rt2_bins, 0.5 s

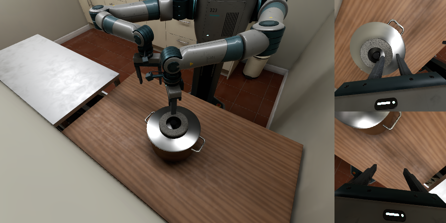R 426 -361 1003, 0 0 -100, 8 -100 0, 100. L 610 -213 1020, 0 0 -100, -94 -34 0, 43. Base. Camera 1054 -147 1586, -59 -12 -80, -16 99 -4

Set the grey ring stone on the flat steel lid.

0 128 128 128 128 128 128 57 44 169 139 127 127 128 45 128 128 128
